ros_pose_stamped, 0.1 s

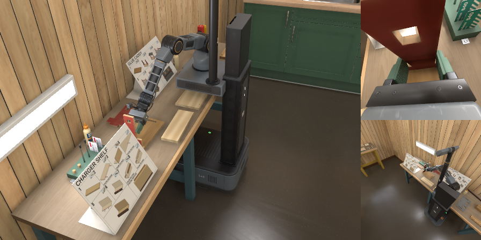R 215 689 106, 3 87 -50, 100 -4 0, 59. Base. Camera -662 1926 1305, 34 -71 -61, -92 -40 -5
pose: {position: {x: 0.2154, y: 0.6886, z: 0.1064}, orientation: {x: -0.624, y: -0.600, z: -0.361, w: 0.347}}
gripper: {position: 0.0592}
base: {forward: 0.0000, left: 0.0000, turn_left: 0.000}

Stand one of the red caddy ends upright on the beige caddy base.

pose: {position: {x: 0.2154, y: 0.6888, z: 0.1091}, orientation: {x: -0.624, y: -0.600, z: -0.361, w: 0.347}}
gripper: {position: 0.0493}
